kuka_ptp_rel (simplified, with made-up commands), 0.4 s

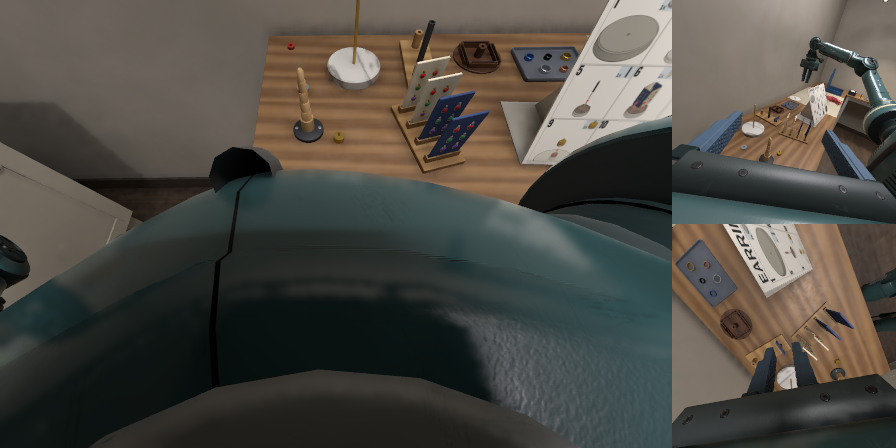R joints -27 132 28 67 -54 99 124, 458 -467 1200, 0 0 -100, -83 56 0, 23. L joints 49 35 9 113 -72 87 -16, 413 188 1266, 27 -95 -14, -96 -27 -3, 110. Torso joints 390. Base. Head -15 68. Camera 84 -15 1292, 36 -10 -93, -26 -97 0

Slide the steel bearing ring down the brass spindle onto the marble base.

R: PTP_REL {A1 0.03, A2 0.03, A3 0.01, A4 0.05, A5 0.01, A6 0.00, A7 0.06}
L: PTP_REL {A1 -0.04, A2 0.02, A3 0.06, A4 -0.02, A5 0.04, A6 0.02, A7 -0.04}
SET_base({forward 15.0, left 8.9, turn_left -10.76})
